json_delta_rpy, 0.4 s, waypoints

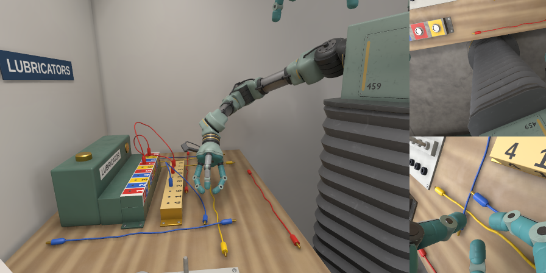R 493 -250 70, 38 64 -67, -35 -57 -74, 28, tips 0 -22 147, 19 11 146, -19 11 147. L 382 -23 519, 0 0 -100, 0 -100 0, 142, tips 0 82 147, 71 -41 147, -71 -41 147. Base. Camera 761 344 384, -39 -89 -23, -91 41 -3

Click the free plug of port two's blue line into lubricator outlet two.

{"right": {"position": {"x": 3.4, "y": 5.2, "z": -9.8}, "rotation": {"roll": 1.6, "pitch": -0.9, "yaw": -1.9}, "thumb": {"thumb_x": 0.0, "thumb_y": -0.7, "thumb_z": 0.0}, "index": {"index_x": -0.1, "index_y": 0.1, "index_z": 0.1}, "middle": {"middle_x": 0.3, "middle_y": 0.4, "middle_z": -0.2}}, "left": {"position": {"x": 0.4, "y": 0.2, "z": -0.1}, "rotation": {"roll": 0.0, "pitch": 0.1, "yaw": 0.0}}}
